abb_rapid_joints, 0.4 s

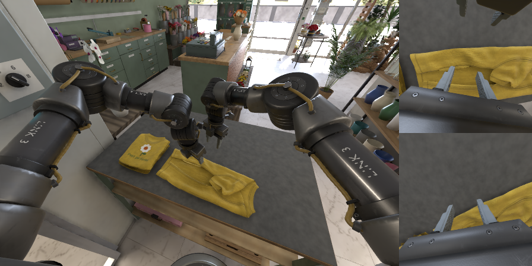R joints 100 -10 -122 53 -67 27 14, 619 -14 885, 0 0 -100, -62 -79 0, 53. L joints 100 14 -110 106 -61 -7 -37, 522 61 883, 20 -16 -97, -61 -80 1, 50. Torso joints 697. Base. Camera 133 8 1398, 73 7 -68, 10 -100 0
T_ROB_R: MoveAbsJ [99.6,-9.9,-121.9,53.4,-67.2,27.2,14.2], vmax, fine, tool0;
T_ROB_R: g_MoveTo 52.6;
T_ROB_L: MoveAbsJ [100.0,14.1,-110.2,105.8,-61.4,-6.9,-36.6], vmax, fine, tool0;
T_ROB_L: g_MoveTo 50.0;
Set_torso [696.8];
Set_base [0.0,0.0,0.0];

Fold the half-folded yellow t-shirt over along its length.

T_ROB_R: MoveAbsJ [99.6,-10.2,-121.9,53.2,-67.3,27.2,14.4], vmax, fine, tool0;
T_ROB_L: MoveAbsJ [100.0,14.4,-110.3,106.1,-61.4,-7.0,-36.6], vmax, fine, tool0;
Set_base [0.0,0.0,6.4];
